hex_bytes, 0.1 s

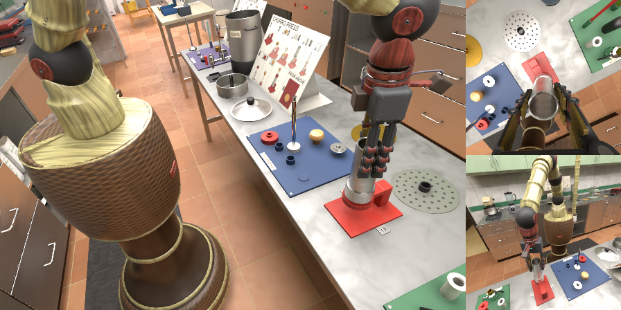R 223 402 411, 0 100 0, -12 0 -99, 50. Base. Camera 584, -9 65 76, 99 14 0

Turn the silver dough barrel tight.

800800800800800800895800800800
